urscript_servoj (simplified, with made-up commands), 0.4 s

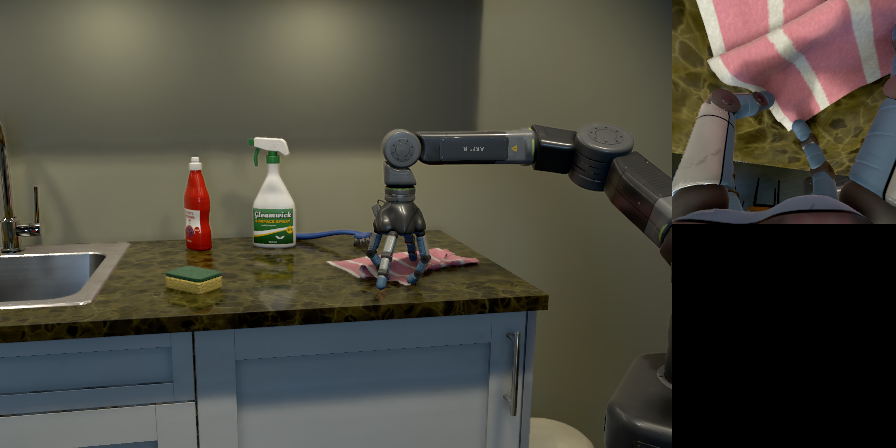R joints -135 -62 -96 81 118 -89 21, 572 2 925, 0 0 -100, -97 -23 0, 34, tips 0 -25 147, 112 0 130, 0 25 147, -112 0 130. Camera -27 1061 1263, 57 -80 -19, -82 -58 0
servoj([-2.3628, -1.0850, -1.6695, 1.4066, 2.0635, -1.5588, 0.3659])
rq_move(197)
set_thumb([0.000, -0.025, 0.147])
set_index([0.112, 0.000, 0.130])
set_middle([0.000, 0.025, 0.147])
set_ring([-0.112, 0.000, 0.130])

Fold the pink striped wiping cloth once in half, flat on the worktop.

servoj([-2.3624, -1.0876, -1.6731, 1.4097, 2.0613, -1.5548, 0.3679])
rq_move(255)
set_thumb([0.000, 0.009, 0.135])
set_index([0.115, 0.000, 0.127])
set_middle([0.000, -0.001, 0.136])
set_ring([-0.115, 0.000, 0.127])
